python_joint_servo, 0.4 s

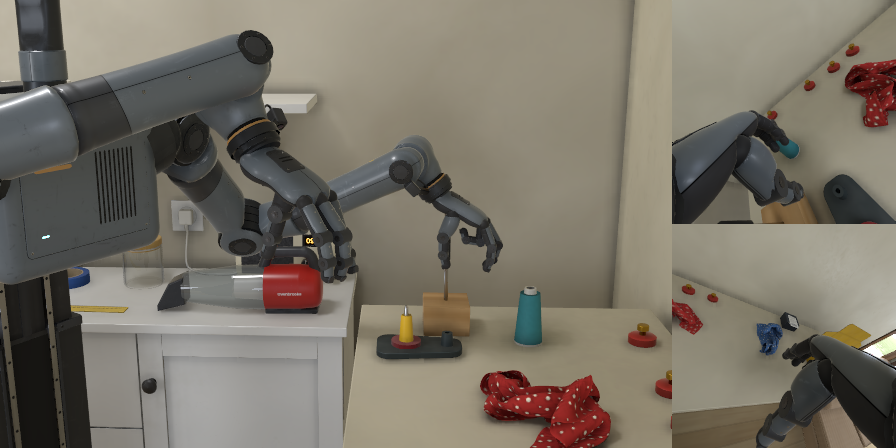R joints 88 47 -60 106 -116 93 -106, 505 25 340, 0 0 -100, 100 0 0, 96, tips 17 -13 122, 29 106 124, 6 107 125, -18 107 121. L joints -13 39 36 110 37 -80 12, 406 622 169, 0 -1 -100, -87 -49 0, 58, tips 17 -9 124, 27 -84 125, 6 -84 124, -13 -40 66. Torso joints 733. Base. Camera 1125 -736 631, -58 77 -25, 80 60 -1
right.servo_j([1.538, 0.814, -1.045, 1.849, -2.020, 1.619, -1.844])
right.gripper.move(0.096)
right.move_thumb(0.017, -0.013, 0.122)
right.move_index(0.029, 0.106, 0.124)
right.move_middle(0.006, 0.107, 0.125)
right.move_ring(-0.018, 0.107, 0.121)
left.servo_j([-0.224, 0.684, 0.625, 1.928, 0.654, -1.397, 0.202])
left.gripper.move(0.058)
left.move_thumb(0.017, -0.009, 0.124)
left.move_index(0.027, -0.084, 0.125)
left.move_middle(0.006, -0.084, 0.124)
left.move_ring(-0.013, -0.040, 0.066)
torso.move(0.733)
base.move(0.000, 0.000, 0.000)

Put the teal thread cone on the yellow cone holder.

left.servo_j([0.038, 0.821, 0.491, 1.556, 0.518, -1.343, 0.352])
left.move_thumb(0.017, -0.010, 0.123)
